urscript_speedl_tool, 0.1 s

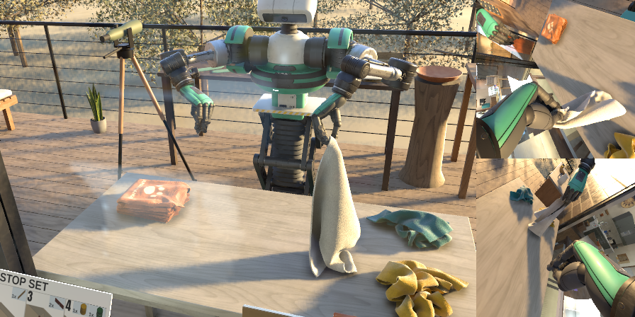R -132 544 1306, -8 97 -24, 88 -4 -47, 0, tips 15 51 116, 25 50 126, 5 38 118, -13 51 122, -27 53 110. L 246 549 1187, 12 87 -48, 93 -27 -26, 0, tips 17 -40 124, 22 -52 126, 3 -47 126, -12 -48 122, -27 -47 109. Base. Camera 1733, -2 45 89, 100 4 0

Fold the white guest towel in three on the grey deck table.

speedl(in_tool([0.000, 0.000, 0.000, 0.00, 0.00, 0.00]), a=5) # right
rq_move(255) # right
set_thumb([0.000, 0.000, 0.000]) # right
set_index([0.000, 0.000, 0.000]) # right
set_middle([0.000, 0.000, 0.000]) # right
set_ring([0.000, 0.000, 0.000]) # right
set_little([0.000, 0.000, 0.000]) # right
speedl(in_tool([0.000, 0.000, 0.000, 0.00, 0.00, 0.00]), a=5) # left
rq_move(255) # left
set_thumb([0.000, 0.000, 0.000]) # left
set_index([0.000, 0.000, 0.000]) # left
set_middle([0.000, 0.000, 0.000]) # left
set_ring([0.000, 0.000, 0.000]) # left
set_little([0.000, 0.000, 0.000]) # left
set_base([0.000, 0.000, 0.00])
